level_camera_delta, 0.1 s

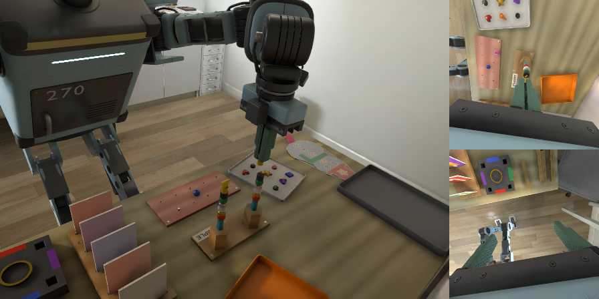R -455 234 369, 0 100 0, -74 0 -67, 110. L 101 317 483, -1 100 0, 59 1 -80, 2. Base. Camera 507, 5 55 84, 100 -9 0

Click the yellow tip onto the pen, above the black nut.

R500500500 L504500498500500499498
